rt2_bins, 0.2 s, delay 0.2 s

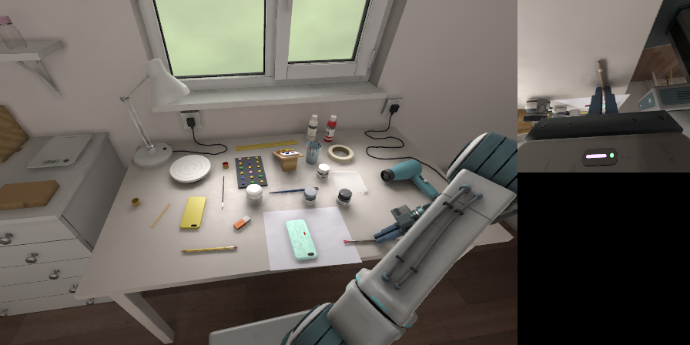R 326 -325 767, 10 70 -70, -99 13 0, 5. Base. Head -11 42. Camera 5 133 1421, 72 -14 -67, -20 -98 0

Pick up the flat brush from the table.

0 133 143 144 107 130 129 254 128 128 128 128 128
